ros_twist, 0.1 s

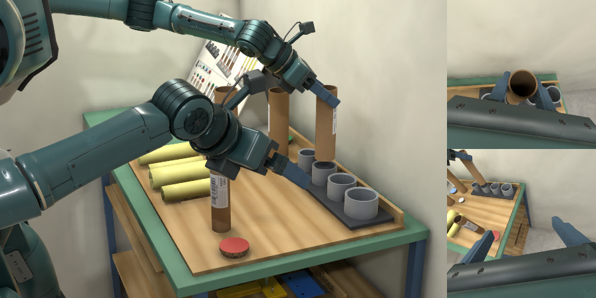R 473 -328 262, 64 44 -64, 57 -82 1, 110. L 708 92 216, 76 -8 -64, -10 -100 1, 43. Base. Camera 265 -1173 656, 15 91 -38, 98 -17 -3

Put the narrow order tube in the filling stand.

right_twist: {linear: {x: 0.000, y: 0.000, z: 0.000}, angular: {x: 0.00, y: 0.00, z: 0.00}}
right_gripper: {position: 0.110}
left_twist: {linear: {x: 0.003, y: 0.000, z: -0.056}, angular: {x: 0.00, y: 0.00, z: 0.00}}
left_gripper: {position: 0.038}
cmd_vel: {linear: {x: 0.000, y: 0.000}, angular: {z: 0.00}}
